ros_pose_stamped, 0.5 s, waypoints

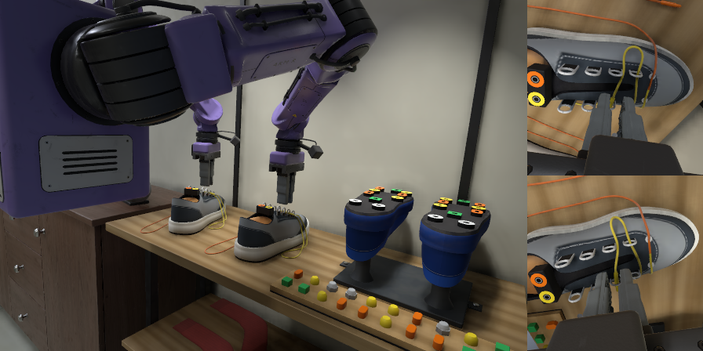R 548 -113 922, 0 0 -100, 100 6 0, 13. L 534 176 921, 0 0 -100, 92 38 0, 13. Base. Camera -131 -578 1124, 77 61 -17, 63 -78 5
right_pose: {position: {x: 0.5480, y: -0.1128, z: 0.9218}, orientation: {x: -0.686, y: -0.727, z: 0.003, w: 0.001}}
right_gripper: {position: 0.0126}
left_pose: {position: {x: 0.5341, y: 0.1757, z: 0.9213}, orientation: {x: 0.555, y: 0.832, z: -0.001, w: 0.002}}
left_gripper: {position: 0.0126}
base: {forward: 0.0000, left: 0.0000, turn_left: 0.000}

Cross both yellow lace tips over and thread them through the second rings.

right_pose: {position: {x: 0.5417, y: -0.1460, z: 0.9207}, orientation: {x: -0.686, y: -0.728, z: 0.002, w: 0.003}}
left_pose: {position: {x: 0.5465, y: 0.1435, z: 0.9205}, orientation: {x: 0.554, y: 0.833, z: 0.001, w: 0.001}}
